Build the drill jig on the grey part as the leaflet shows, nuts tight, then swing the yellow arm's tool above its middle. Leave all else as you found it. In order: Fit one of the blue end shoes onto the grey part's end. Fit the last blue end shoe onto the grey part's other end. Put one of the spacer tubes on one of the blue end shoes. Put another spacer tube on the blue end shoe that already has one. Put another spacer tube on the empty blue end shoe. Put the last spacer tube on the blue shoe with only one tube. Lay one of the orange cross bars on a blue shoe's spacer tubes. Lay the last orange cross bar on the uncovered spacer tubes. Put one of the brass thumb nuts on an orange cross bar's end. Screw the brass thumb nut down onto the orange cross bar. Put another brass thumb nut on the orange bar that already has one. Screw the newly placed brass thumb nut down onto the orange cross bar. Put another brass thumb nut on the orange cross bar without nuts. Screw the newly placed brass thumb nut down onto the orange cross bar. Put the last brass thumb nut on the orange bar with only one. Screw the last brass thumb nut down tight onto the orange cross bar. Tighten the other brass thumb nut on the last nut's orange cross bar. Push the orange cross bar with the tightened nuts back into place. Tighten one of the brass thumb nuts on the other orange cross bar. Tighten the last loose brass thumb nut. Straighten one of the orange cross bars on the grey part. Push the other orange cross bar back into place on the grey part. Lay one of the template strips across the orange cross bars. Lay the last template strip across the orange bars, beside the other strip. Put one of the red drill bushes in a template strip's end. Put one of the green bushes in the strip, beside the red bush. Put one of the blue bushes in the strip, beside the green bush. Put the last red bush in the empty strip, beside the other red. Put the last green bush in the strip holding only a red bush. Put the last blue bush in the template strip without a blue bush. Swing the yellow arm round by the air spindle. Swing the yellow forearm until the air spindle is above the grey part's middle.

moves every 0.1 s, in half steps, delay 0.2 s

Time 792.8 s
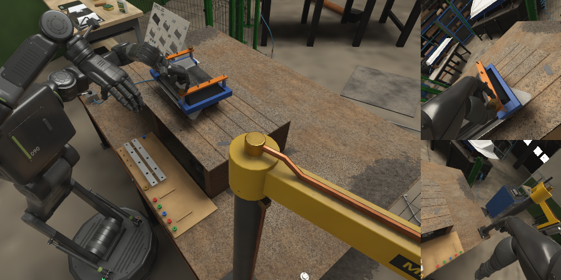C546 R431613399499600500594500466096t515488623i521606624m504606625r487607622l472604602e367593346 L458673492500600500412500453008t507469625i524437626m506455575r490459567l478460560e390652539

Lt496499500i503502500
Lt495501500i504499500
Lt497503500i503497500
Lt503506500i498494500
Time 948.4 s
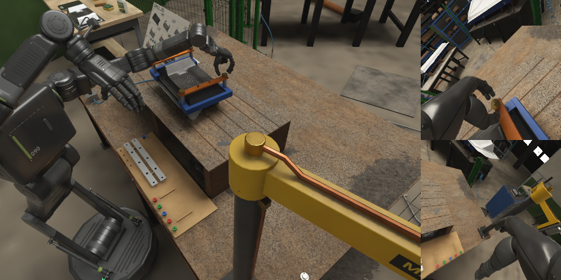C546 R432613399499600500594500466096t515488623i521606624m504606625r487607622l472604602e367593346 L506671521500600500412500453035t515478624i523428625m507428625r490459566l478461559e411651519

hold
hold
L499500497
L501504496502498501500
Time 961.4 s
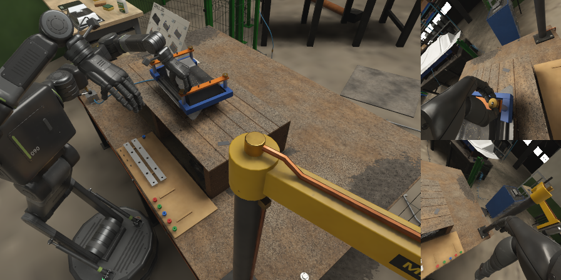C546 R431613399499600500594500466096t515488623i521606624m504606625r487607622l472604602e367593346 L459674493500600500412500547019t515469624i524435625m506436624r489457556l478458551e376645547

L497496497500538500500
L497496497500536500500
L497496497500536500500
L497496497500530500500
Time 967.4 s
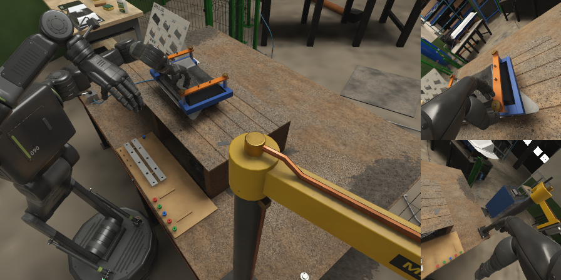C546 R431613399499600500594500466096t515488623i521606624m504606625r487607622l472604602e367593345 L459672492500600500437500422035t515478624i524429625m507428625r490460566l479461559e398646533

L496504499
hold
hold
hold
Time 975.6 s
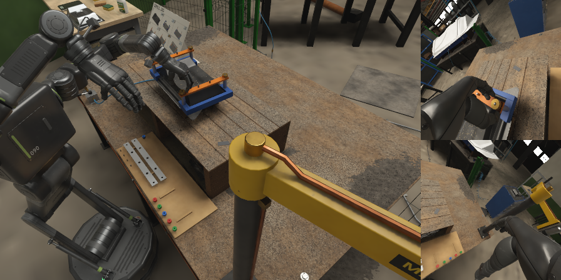C546 R431613399499600500594500466096t515488623i521606624m504606625r487607622l472604602e367593345 L459671492500600500400500507034t515478624i524428625m506428625r490460566l478461560e379645545

L499498497500464500500
L499498497500464500500
L499498497500464500500
L499498497500464500500
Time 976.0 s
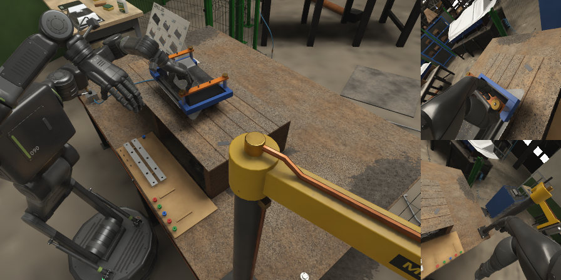C546 R431613399499600500594500466096t515488623i521606624m504606625r487607622l472604602e367593345 L458671492500600500402500482034t515478624i524428625m506428625r490460566l478461560e383646543

L499498497502464501500
L499496497502464501500
L498496499500464500500
L498496499500464500500e527498485
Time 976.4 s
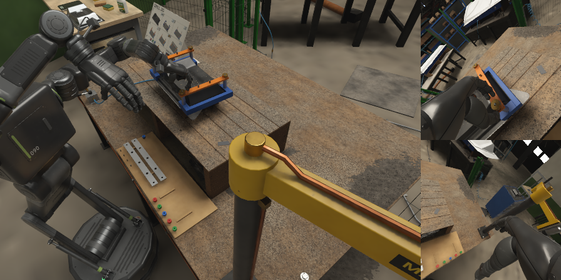C546 R431613399499600500594500466096t515488623i521606624m504606625r487607622l472604602e367593345 L459672492500600500409500458035t515478624i524428625m506428625r490460566l478461560e389647540

L496498499500464500500
L497498497502464501500
L497498497502464501500
Re501500503 L499498497500466500500e521482484
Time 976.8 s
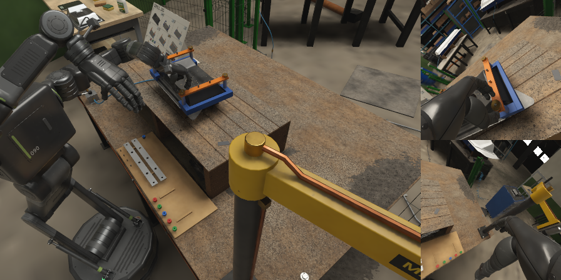C546 R431613399499600500594500466096t515488623i521606624m504606625r487607622l472604602e367593345 L459671492500600500423500436035t515478624i524428625m506428625r490460566l478461560e395647536

L498498499500478500500
L498496499
hold
hold
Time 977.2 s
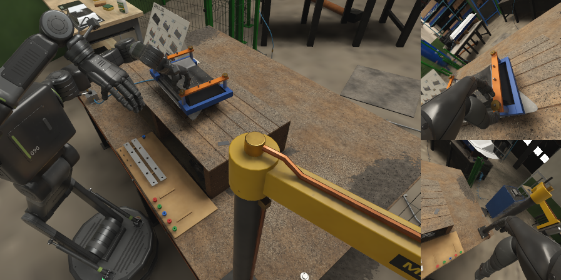C546 R432613399499600500594500466096t515488623i521606624m504606625r487607622l472604602e367593345 L459671492500600500437500422035t515478624i524428625m506428625r490460566l478461560e398645533

hold
L497502497
L497506497
L497508497
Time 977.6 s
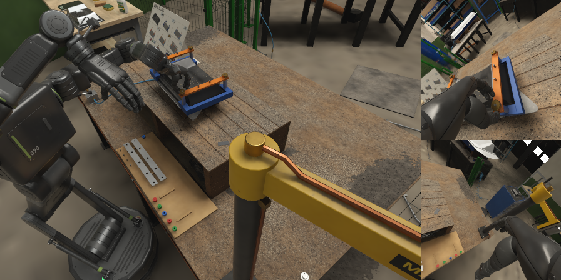C546 R431613399499600500594500466096t515488623i521606624m504606625r487607622l472604602e367593345 L459671492500600500437500422035t515478624i524428625m506428625r490460566l478461560e398645533

L497508497
hold
hold
hold
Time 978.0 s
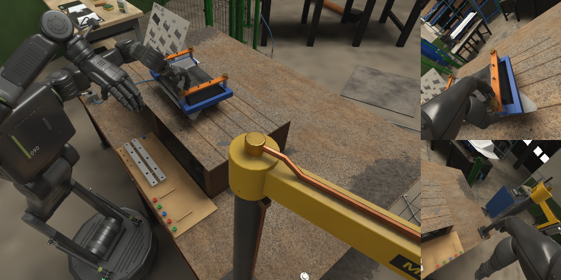C546 R431613399499600500594500466096t515488623i521606624m504606625r487607622l472604602e367593345 L459674492500600500437500422035t515478624i524428625m506428625r490460566l478461560e398645533

Lt500494500i500505500m500506500
Lt500489500i500511500m500511500
Lt501496500i500501500m500501500
Lt501490498i499504499m500504499r500500498l501499498
Lt502484495i499506498m500507497r500500497
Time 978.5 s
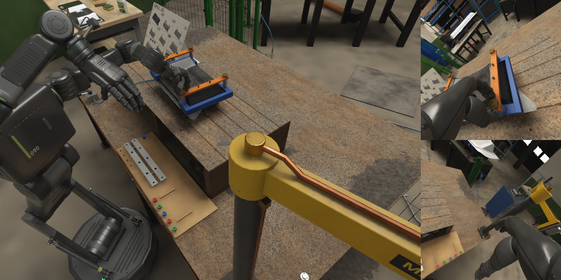C546 R431613399499600500594500466096t515488623i521606624m504606625r487607622l472604602e367593345 L459674492500600500437500422022t515471625i524435626m506435626r490460566l478461560e398645533

L498498499t502481493i499509497m500509496r500500497l501500497
Lt502482494r500500497l500500498
Lt502482494i499509498m500509497r500500497l500500498
Lr500500497l500500498
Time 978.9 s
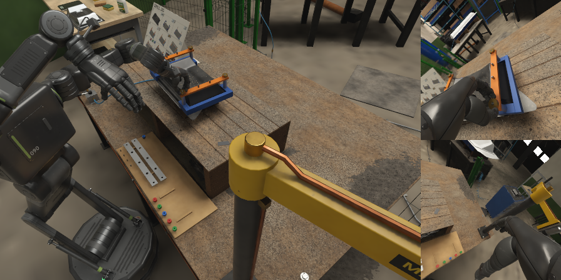C546 R431613399499600500594500466096t515488623i521606624m504606625r487607622l472604602e367593345 L459674492500600500437500422019t515469624i524436625m506436624r490460562l479461556e398645533

Lr500500497l501499498
hold
L498496499500502500500t501481494m499508497r500499497l500499498
L498496499500514500500
L498496499500528500500
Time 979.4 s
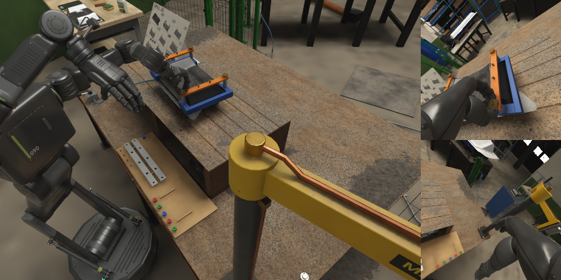C546 R431613399499600500594500466096t515488623i521606624m504606625r487607622l472604602e367593346 L459674492500600500437500422019t515470624i524436625m507436625r491460559l479460554e398645533

L496498499500536500500r499499499l500499498
L496496499500536500500
L496496499500536500500
L497496497500536500500r500498499
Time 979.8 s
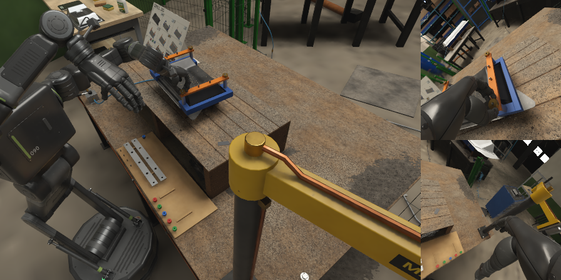C546 R431613399499600500594500466096t515488623i521606624m504606625r487607622l472604602e367593346 L459674492500600500424500436018t516469624i524436625m506436625r490459557l478459551e393645537

L497496497500536500500
L497496497498538499500
L496496499498538499500
L496496499501536498500
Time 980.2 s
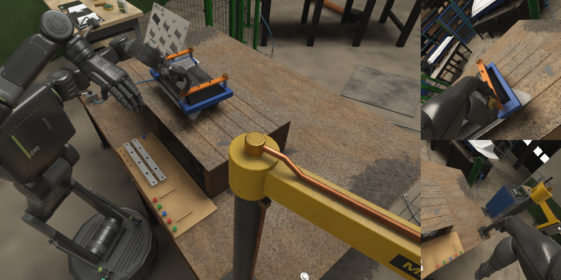C546 R431613399499600500594500466096t515488623i521606624m504606625r487607622l472604602e367593345 L459674492499600501410500457018t516469624i524436625m506436625r490457556l478458551e388645541

L497496497501536498500
L497496497500536500500
L499496497498536499500
L499496497498536499500
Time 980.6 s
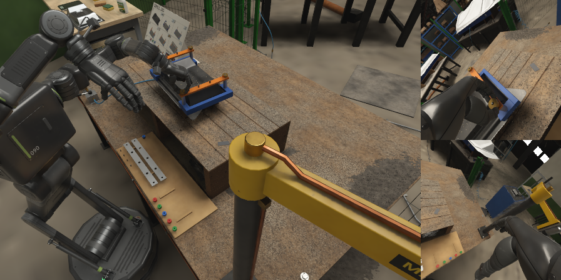C546 R431613399499600500594500466096t515488623i521606624m504606625r487607622l472604602e367593345 L459674492500600501402500481018t517469624i524436625m506436625r490457556l478458551e382645544

L496498499500536500500t498482494
L496498499500536500500
L497496497500538500500
L499496497500536500500
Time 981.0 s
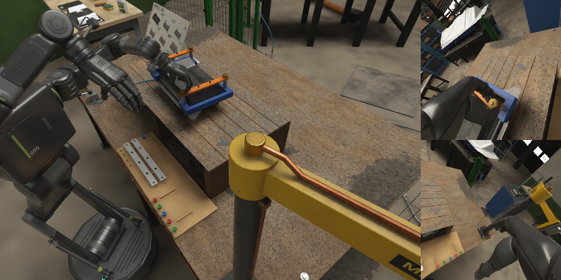C546 R431613399499600500594500466096t515488623i521606624m504606625r487607622l472604602e367593345 L459674492500600500400500507018t517469624i524436625m505436625r490457556l478458551e378645546

L497496497500526500500
L496498499500518500500t496483494
L497496497500514500500
L499496497500512500500
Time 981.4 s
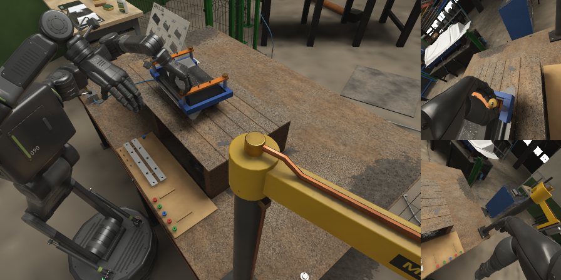C546 R431613399499600500594500466096t515488623i521606624m504606625r487607622l472604602e367593345 L459674492500600500404500528018t517469624i524436625m505436625r490457556l478458551e376645546

L499496497500512500500
L499498497500500500500
hold
L497496497
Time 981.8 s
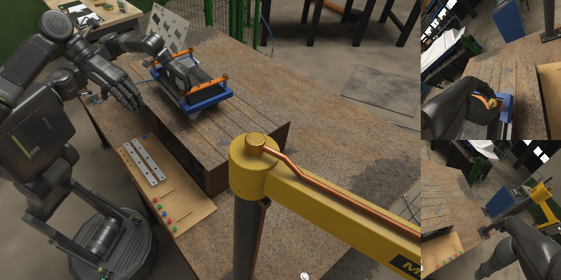C546 R431613399499600500594500466096t515488623i521606624m504606625r487607622l472604602e367593345 L459674492500600500407500535018t517469624i524436625m505436625r490457556l478458551e376645547

hold
hold
L499496497500512500500
L499496497500526500500t495483494m501508497
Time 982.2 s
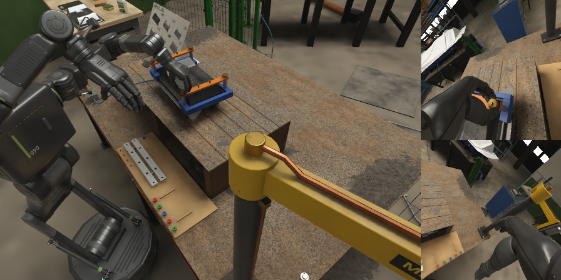C546 R431613399499600500594500466096t515488623i521606624m504606625r487607622l472604602e367593345 L458674492500600500406500533018t516469624i524436625m505436625r490457556l478458551e376645546

L499496497500534500500
L498498499500534500500
L499498497500532500500
L499496497500532500500
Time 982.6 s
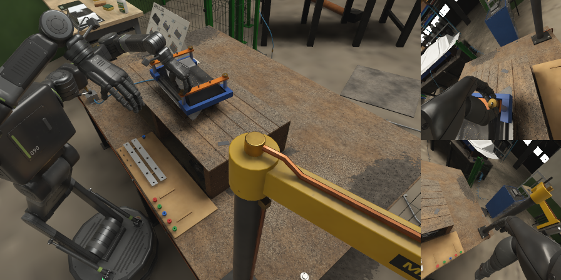C546 R431613399500600500594500466096t515488623i521606624m504606625r487607622l472604602e367593345 L459674492500600500412500548018t516469624i524436625m506436625r490457556l478458551e376645547

L499496497500534500500
L499498497500532500500
L499498497500526500500
L499496497500518500500
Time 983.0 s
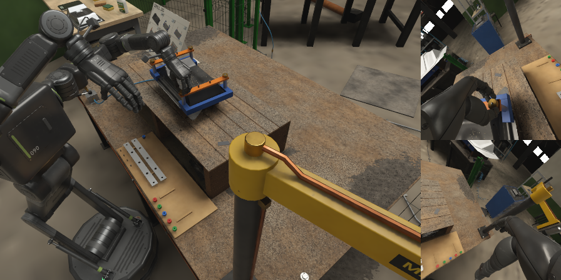C546 R431613399500600500594500466096t515488623i521606624m504606625r487607622l472604602e367593345 L459674492500600500425500567018t517469624i524436625m506436625r490457556l478458551e377645546

L499498497500512500500
L499498497500496500500t493483494
hold
hold
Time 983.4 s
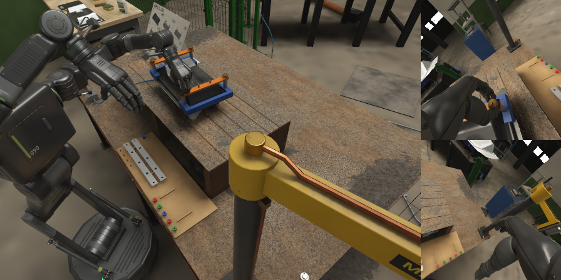C546 R431613399500600500594500466096t515488623i521606624m504606625r487607622l472604602e367593345 L459674492500600500433500574018t517469624i524436625m506436625r490457556l478458551e378645546

hold
L498498499500502500500
L498498499500500500500t495489496i499505498m500505498
L499498497500496500500t499497500i500501500m500501500
L499496497500492500500t500501500i500499500m500499500
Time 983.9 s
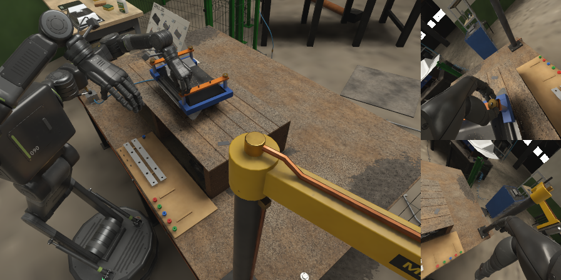C546 R431613399500600500594500466096t515488623i521606624m504606625r487607622l472604602e367593345 L459674492500600500430500572018t517469624i524437625m506436625r490457556l478458551e378645546

L499496497500490500500t500501500i500498500m500498500
L499498497500490500500t499501500i500498500m500498500
Lt499502500i500497500m500498500
L498496499t499506500i500494500m500494500r500501502l500501501
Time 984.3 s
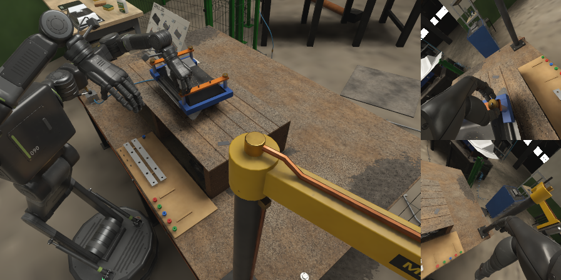C546 R431613399499600500594500466096t515488623i521606624m504606625r487607622l472604602e367593345 L459674492500600500426500568022t517471624i524435625m506434625r490457556l478458551e377645546

L498492499t499507500m500495500r500504503l500502505
L498486499500496500500t499505500r500501505l500501504
L498486499500484500500t499502500r500501503l501502504
L498488499500472500500r500499505l501501504
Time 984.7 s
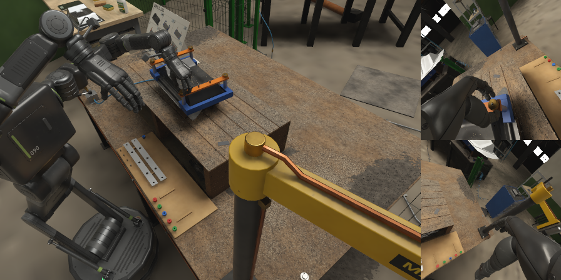C546 R431613399499600500594500466096t515488623i521606624m504606625r487607622l472604602e367593345 L459673492500600500425500566034t516478625i524429625m506428625r490460558l478460554e377645546

L497492497500466500500l501501504
L497496497500466500500r500499503l500500502
L499498497502468501500r500500502l500500501
L498498499502468501500l500500501
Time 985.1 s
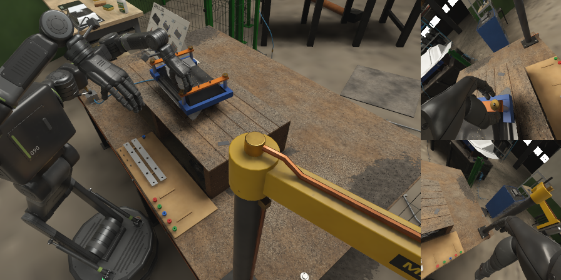C546 R431613399499600500594500466096t515488623i521606624m504606625r487607622l472604602e367593345 L459671492500600500414500551036t515479625i524429625m506428625r490459564l479461559e376644546

L499498497500468500500r500501501
L499498497501468498500r500501501
L499496497501468498500
L497496497500466500500
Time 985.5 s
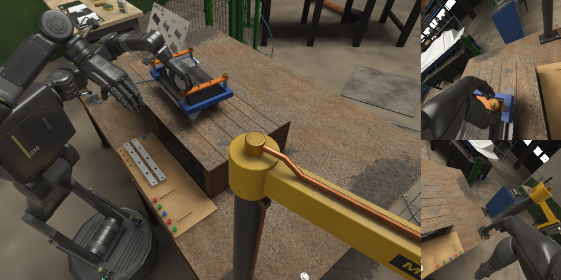C546 R431613399499600500594500466096t515488623i521606624m504606625r487607622l472604602e367593345 L459672492500600500405500530036t515479625i524429625m506428625r490459566l479461560e377645546

L499498497500466500500
L499498497500470500500
hold
hold
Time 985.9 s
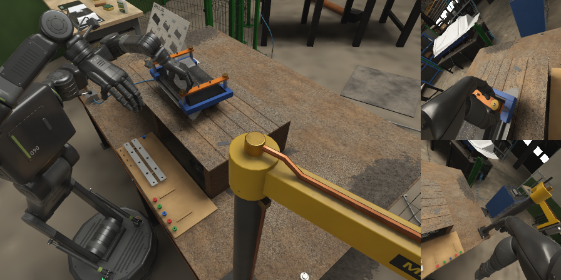C546 R431613399500600500594500466096t515488623i521606624m504606625r487607622l472604602e367593345 L459671492500600500400500506036t515479625i524429625m506428625r490460566l479461560e379645545

hold
L498490499t500503500i500496500m500497500
L498482499
L497474497t500502500
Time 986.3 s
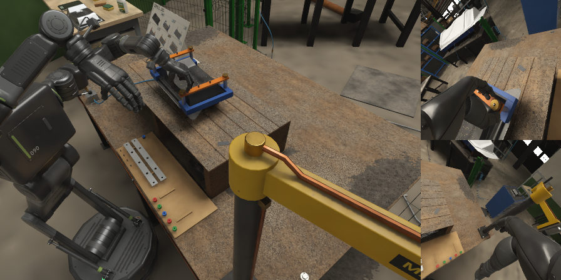C546 R431613399499600500594500466096t515488623i521606624m504606625r487607622l472604602e367593345 L459671492500600500400500502037t515479625i524428625m506427625r490460566l479461560e380645545

L499470497
L504466501502506501500
L512468507500514500500
L522478510500524500500
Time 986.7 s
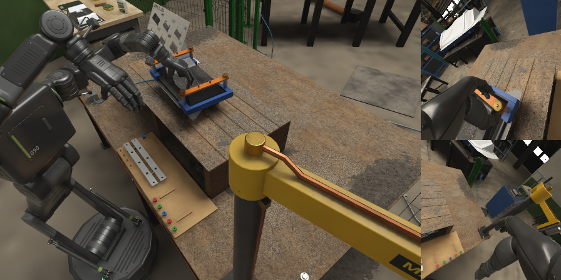C546 R431613399499600500594500466096t515488623i521606624m504606625r487607622l472604602e367593345 L459666492500600500400500504041t515481625i524425625m506425625r490460566l479461560e382645544

L529490515500532500500
L530502516500536500500
L530506518501536498500
L528506517501536498500
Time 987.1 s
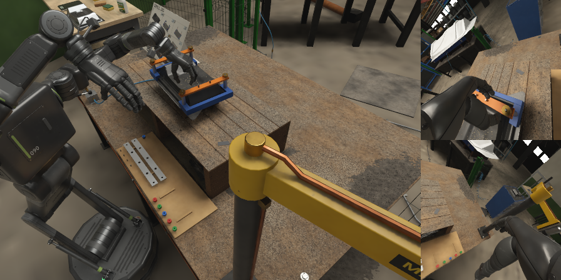C546 R431613399500600500594500466096t515488623i521606624m504606625r487607622l472604602e367593345 L465664495499600500403499524041t515481625i524425625m506425625r490460566l479461560e383645543

L528506517500536500500
L529506515500536500500
L530506516500536500500
L528502517501536498500
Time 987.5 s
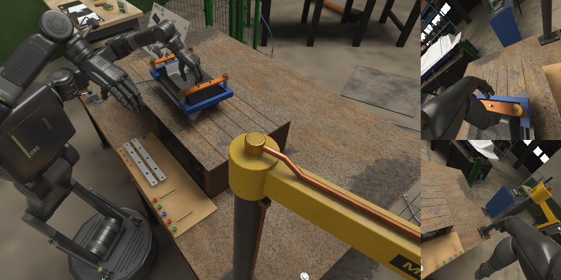C546 R431613399500600500594500466096t515488623i521606624m504606625r487607622l472604602e367593345 L471665499499600500412499548041t515481625i524425625m506425625r490460566l479461560e386645542

Re502500505 L526498516501536498500e530496481
L526496516501536498500
L526496516502536501500
L526500516502538501500
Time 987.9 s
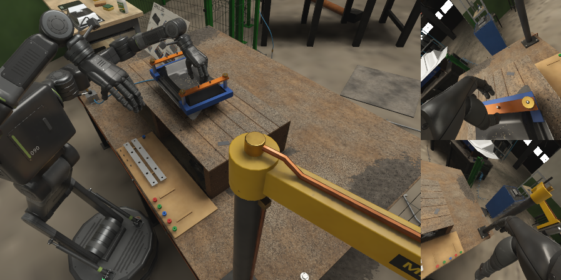C546 R431613399499600500594500466096t515488623i521606624m504606625r487607622l472604602e367593345 L477666502500600500427500568041t515481625i524425625m506425625r490460566l479461560e392645538

L524504515500536500500
L517516513500528500500
L510524508501518498500
L503516503501510498500
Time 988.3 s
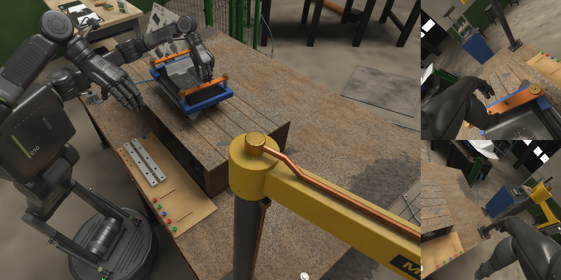C546 R432613399499600500594500466096t515488623i521606624m504606625r487607622l472604602e367593345 L483668506499600500445500584041t515481625i524425625m506425625r490460566l479461560e400645531

hold
L496496499
hold
hold
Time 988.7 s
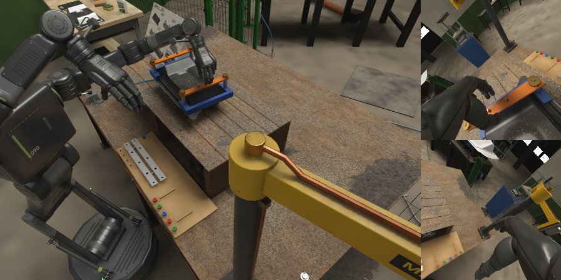C546 R431613399499600500594500466096t515488623i521606624m504606625r487607622l472604602e367593345 L483670506500600500449500586041t515481625i524425625m506425625r490460566l479461560e401646530

L499510497t500497500m500501500
L499524497t500493499i500502500m500503499r500500499l500500499
L497532497t500498500i500501500m500501500r499500500l501500500
L496528499t500502500i500502500
L496516499i500501500r500500501
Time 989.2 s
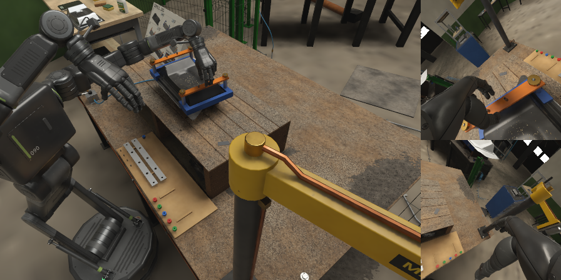C546 R432613399499600500594500466096t515488623i521606624m504606625r487607622l472604602e367593345 L484674506500600501449500586036t515477624i524426625m506427625r490460566l479461559e401647531

L496504499500500500500t500502500
hold
hold
hold
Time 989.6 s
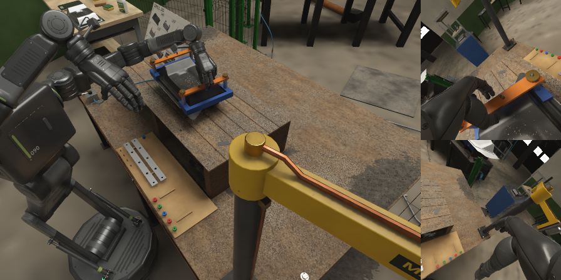C546 R431613399499600500594500466096t515488623i521606624m504606625r487607622l472604602e367593345 L484677506500600500449499586038t515480624i524427625m506426625r490460566l479461560e400648531

Lt500495500i500504500m500505500
hold
Lt500495500i500504500m500505500
Lt500496500i500504500m500505500
Lt500496500i500504500m500505500
Lt500501500i500504500m500502500
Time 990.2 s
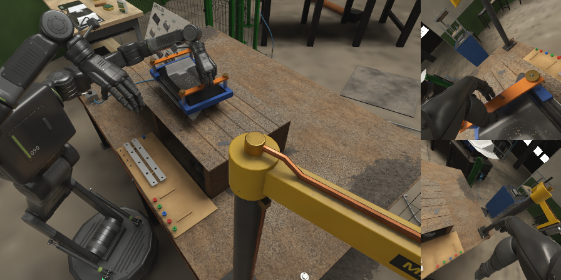C546 R432613399499600500594500466096t515488623i521606624m504606625r487607622l472604602e367593345 L484677506500600500449499586028t515475624i524431625m506432625r490460566l479461560e400648531

Lt500499500i501500500
Lt501488497i499504499m500506498r500500498l500500499
Lt502477493i499509497m500510496r500500497l500500497
Lt503471489i498513496m499514494r500500497
Lt503473490r500500497l501500497
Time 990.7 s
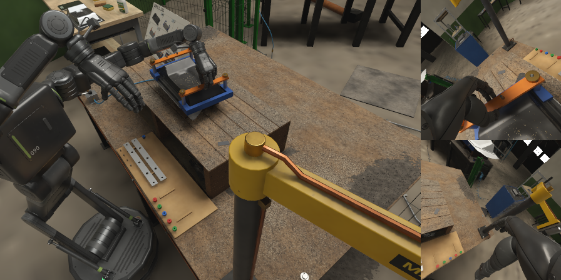C546 R432613399499600500594500466096t515488623i521606624m504606625r487607622l472604602e367593345 L484677506500600500449499586023t515472624i524434625m507434626r490460565l479461558e400648531

Lt503473490i498513496m499515494r500500497
Lr500500497l501499498
Lr500500497l500500498
hold
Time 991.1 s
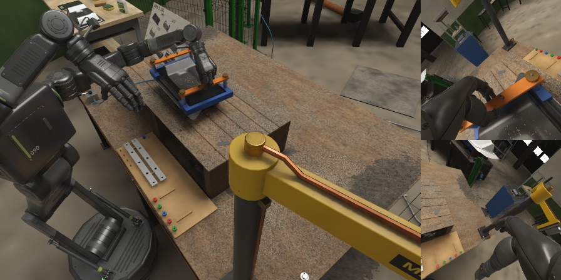C546 R431613399499600500594500466096t515488623i521606624m504606625r487607622l472604602e367593345 L484677506500600500449500586022t515472624i524435625m506435625r490460561l479461555e400648531

Lr500499497l500500498
L496492499
L496488499
L495488502500498500500r499499499l500499499
L492488504500496500500
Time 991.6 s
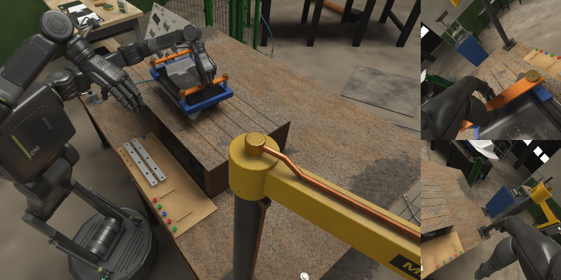C546 R432613399499600500594500466096t515488623i521606624m504606625r487607622l472604602e367593345 L484677506500600501449499586022t515472624i523435625m506434625r490459558l479461553e400648531

L489490507
L490492505501496498500r500499499l500499499
L493498502
L494502498
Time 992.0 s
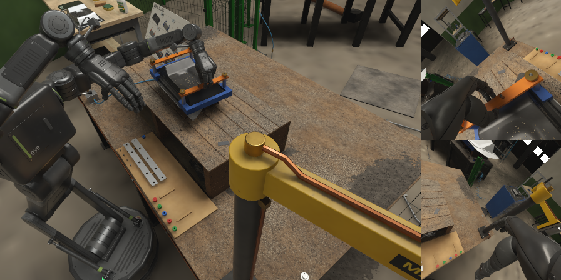C546 R432613399499600500594500466096t515488623i521606624m504606625r487607622l472604602e367593345 L483676507499600501448499585022t516472624i523434625m506434626r490459557l478460552e399648533

hold
hold
Lt502479493i499510497m499511495r500499500
Lt500493498i500503499m500504498
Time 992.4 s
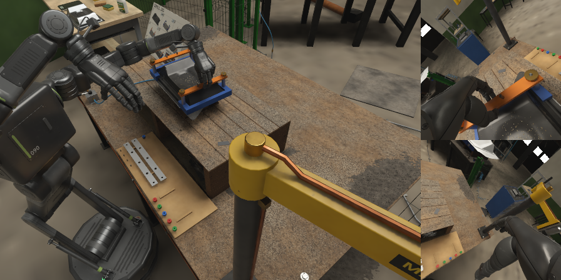C546 R431613399499600500594500466096t515488623i521606624m504606625r487607622l472604602e367593345 L482677508500600501447499585022t515472624i523434625m506435626r490458556l478459551e398648533

Lt500501500i500499500m500499500r500501500
Lt500501500i500498500m500498500r500501500
Lt500501500i500498500m500498500
Lt500501500i500498500m500498500
Lt500505500i500495500m500495500r500500501l500501501
Li500497500r500502503l501502503
Lt500503500i500498500r500501506l501501505
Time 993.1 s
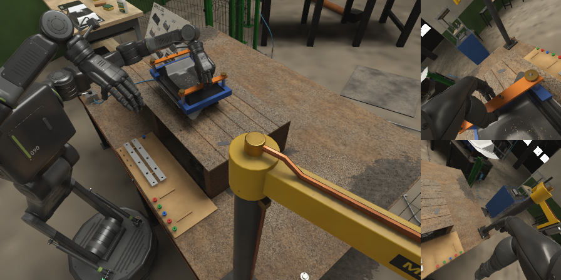C546 R431613399499600500594500466096t515488623i521606624m504606625r487607622l472604602e367593345 L482677508500600501447499585029t515475624i524431625m506431625r490458556l478459551e398648533

hold
Lr500500503l500500502
Lt500499500r500500502l500500502
Lr500500502
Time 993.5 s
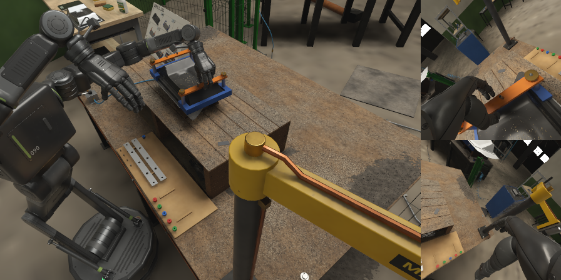C546 R432613399499600500594500466096t515488623i521606624m504606625r487607622l472604602e367593345 L482677508500600501447499585036t515479624i524428625m506428625r490460563l479461556e398648533

L498494499r500500502l500500502
L498486499r500500502l500500502
L496470499r500500502
L494456498500498500500
L493450495500492500500
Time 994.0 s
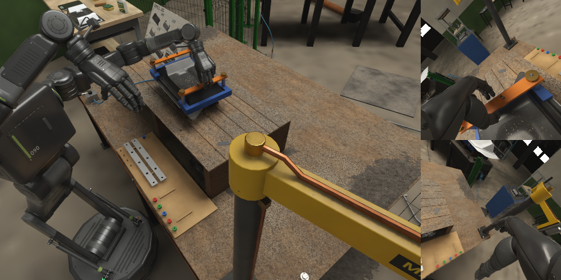C546 R432613399499600500594500466096t515488623i521606624m504606625r487607622l472604602e367593345 L482675508500600501447499585035t515478624i524428625m506428625r490460565l478461559e399648533

L492454493500484500500
L486470491500474500500
L483484489500466500500
L479494488500460500500
